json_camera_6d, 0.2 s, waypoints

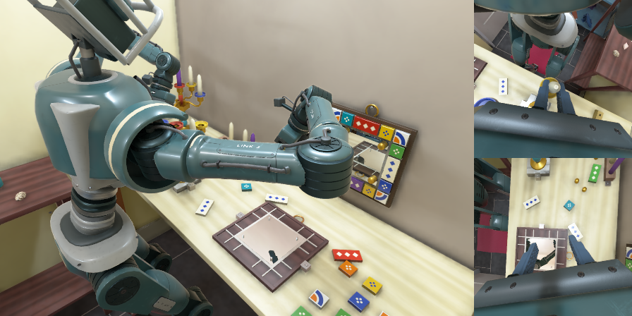R 118 -7 893, -37 64 67, 54 -44 72, 61. L -287 -103 989, -32 95 5, -84 -30 45, 16. Base. Camera 707, 1 -85 -53
{"right": {"position": [0.118, -0.007, 0.893], "rotation": [-0.753, -0.631, 0.188, 0.545, -0.437, 0.716], "gripper": 0.061}, "left": {"position": [-0.287, -0.103, 0.989], "rotation": [-0.443, -0.106, -0.890, -0.837, -0.305, 0.454], "gripper": 0.016}, "base": [0.000, 0.000, 0.000]}

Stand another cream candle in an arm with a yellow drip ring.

{"right": {"position": [0.118, -0.007, 0.893], "rotation": [-0.753, -0.631, 0.188, 0.545, -0.437, 0.716], "gripper": 0.061}, "left": {"position": [-0.286, -0.103, 0.989], "rotation": [-0.443, -0.109, -0.890, -0.838, -0.303, 0.454], "gripper": 0.030}, "base": [0.000, 0.000, 0.000]}
